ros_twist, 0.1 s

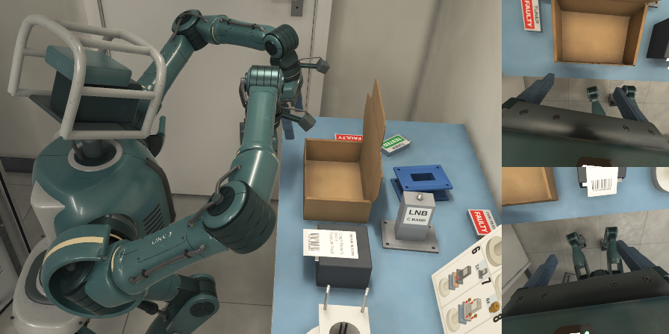R 352 18 224, 0 0 -100, 0 -100 0, 110. L 449 246 186, 19 -6 -98, -31 -95 0, 110. Base. Camera 274 -815 935, 5 76 -64, 100 -6 1

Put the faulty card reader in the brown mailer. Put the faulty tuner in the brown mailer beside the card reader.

right_twist: {linear: {x: 0.000, y: 0.000, z: 0.000}, angular: {x: 0.00, y: 0.00, z: 0.00}}
right_gripper: {position: 0.110}
left_twist: {linear: {x: 0.000, y: 0.000, z: 0.000}, angular: {x: 0.00, y: 0.00, z: 0.00}}
left_gripper: {position: 0.110}
cmd_vel: {linear: {x: 0.258, y: 0.134}, angular: {z: 0.42}}
